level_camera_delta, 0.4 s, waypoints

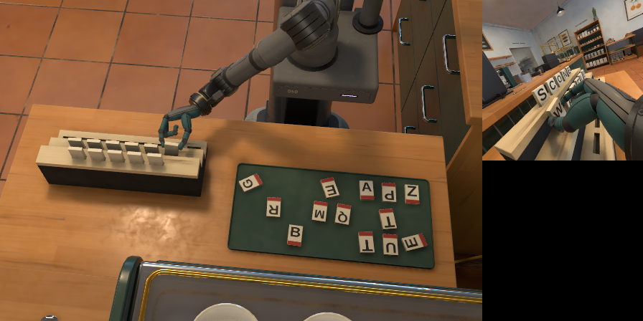R -180 1222 770, -14 31 -94, -99 -13 11, 18, tips 13 18 104, 12 59 105, 5 38 53. Base. Camera 1334, -1 86 51, 100 1 0

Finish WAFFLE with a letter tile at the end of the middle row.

R500502500500500500485t500518495i503481495m500500501 B500500500
